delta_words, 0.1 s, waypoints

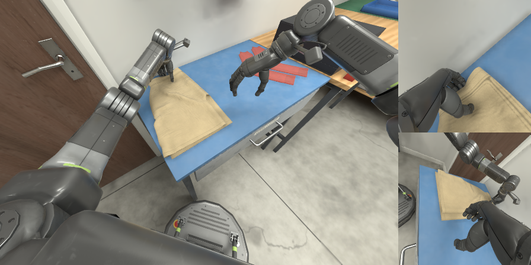R 155 320 379, 0 100 0, -99 0 11, 62, tips 15 8 124, 21 85 125, 4 85 126, -13 86 122, -28 88 109. L -175 426 650, 2 100 -4, 48 -5 -88, 46, tips 15 -15 124, 21 -76 125, 4 -76 125, -12 -75 122, -27 -78 110. Base. Head 15 48. Camera 604, -3 83 55, 100 4 0

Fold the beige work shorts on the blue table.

R down 1 tipaway 0 close 1t500500500i500500500m500500500r500500500l500500500 L down 3 tipaway 0 close 40t502471494i500514498m500508499r500506500l500507500 B500501500 E499498
